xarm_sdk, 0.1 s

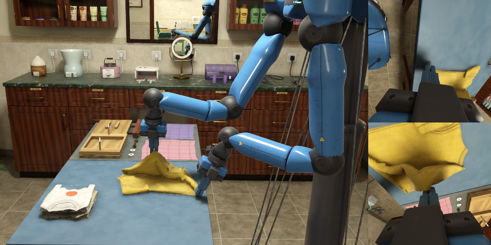R 552 -113 111, 0 -20 -98, 99 -10 2, 6. L 382 66 26, 42 0 -91, 91 0 42, 2. Base. Camera 473 1234 644, -3 -95 -30, -100 2 2
right.set_servo_cartesian([552.2, -112.9, 110.5, 178.8, 11.6, 84.0])
right.set_gripper_position(53)
left.set_servo_cartesian([382.3, 66.5, 26.0, 154.9, -0.1, 89.8])
left.set_gripper_position(17)
base.move(0.0, 0.0, 0.0)

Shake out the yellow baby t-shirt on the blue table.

right.set_servo_cartesian([551.5, -113.0, 110.6, 178.5, 11.7, 83.7])
right.set_gripper_position(65)
left.set_servo_cartesian([382.2, 66.3, 26.0, 155.0, -0.1, 89.8])
left.set_gripper_position(0)
